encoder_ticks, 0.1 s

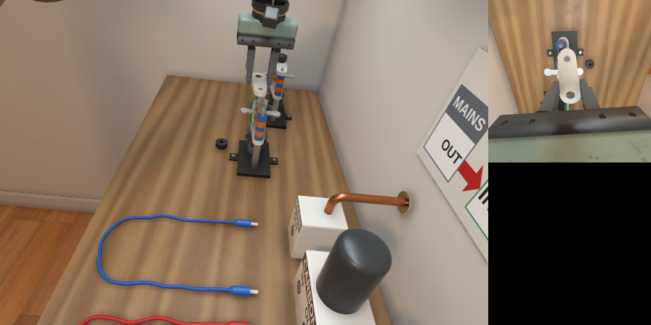R joints 2 66 -15 31 13 84 -53, 758 -75 212, -1 0 -100, -69 73 1, 33. Torso joints 584. Base. Camera 252 -438 493, 62 45 -64, 66 -75 10
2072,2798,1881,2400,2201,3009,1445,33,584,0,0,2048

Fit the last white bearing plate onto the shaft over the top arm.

2089,2806,1878,2395,2206,3006,1470,23,584,0,0,2048
